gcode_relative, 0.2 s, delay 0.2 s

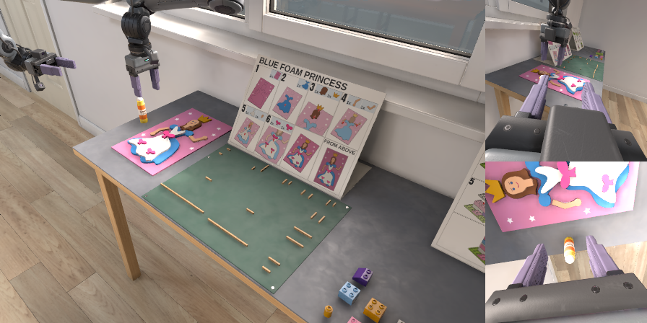R 281 85 857, 1 1 -100, -94 34 0, 62. L 230 362 911, 0 -100 0, -100 0 0, 55. Base. Camera -641 -607 1391, 75 28 -60, 36 -93 0

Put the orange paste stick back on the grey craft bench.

T1 G91 G1 X-19.2 Y-46.8 Z9.9
